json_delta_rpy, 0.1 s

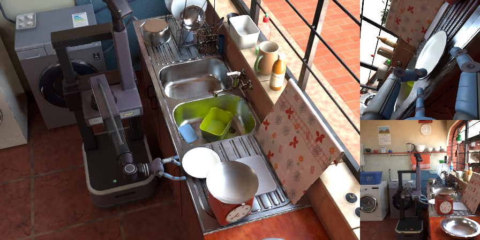R 699 307 54, 0 100 -6, 0 -5 -100, 92, tips 0 9 135, 66 38 147, -66 38 147. Camera 1847 50 1612, -67 16 -73, 26 96 -3

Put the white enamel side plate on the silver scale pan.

{"arm": {"position": {"x": 0.3, "y": 5.6, "z": 0.0}}}
